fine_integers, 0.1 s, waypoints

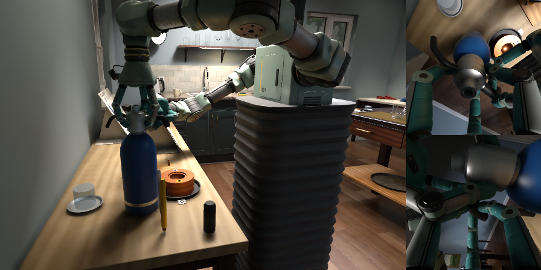R 529 191 263, -6 100 0, -37 -2 -93, 15, tips 0 -14 145, 13 9 146, -14 7 146. L 587 199 258, 1 0 -100, -28 -96 0, 40, tips 0 27 145, 28 -23 146, -20 -7 144. Base. Camera 587 851 391, -24 -93 -26, -97 25 1
52869,19150,26301,-15596,2548,3469,1469,0,-1442,14525,1295,934,14574,-1407,683,14596,58738,19872,25767,31090,-4394,220,4030,0,2712,14502,2768,-2326,14633,-2002,-692,14426,0,0,0

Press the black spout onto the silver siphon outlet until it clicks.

52476,19067,26234,-15608,2600,3455,18,0,-293,13920,-367,-271,13556,340,32,13672,59139,19879,25814,31046,-4532,48,2517,0,614,13557,-343,-6,12950,119,241,13130,17,-43,1
